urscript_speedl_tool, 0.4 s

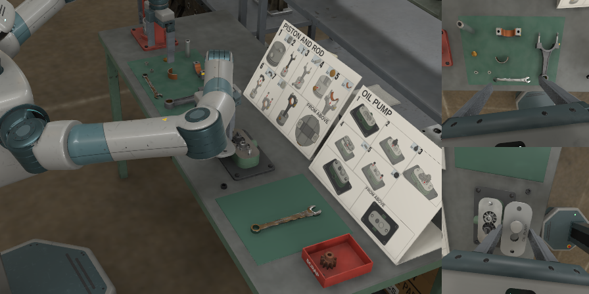R 10 1067 1417, -1 100 0, -91 -1 -42, 72. L -187 1005 1837, 0 100 0, 55 0 -83, 128. Base. Camera 1958, 1 61 79, 100 -2 0

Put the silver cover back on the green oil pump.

speedl(in_tool([0.000, -0.152, -0.009, 0.00, 0.00, 0.00]), a=5) # right
rq_move(132) # right
speedl(in_tool([0.000, 0.000, 0.000, 0.00, 0.00, 0.00]), a=5) # left
rq_move(0) # left
set_base([0.000, 0.000, 0.000])
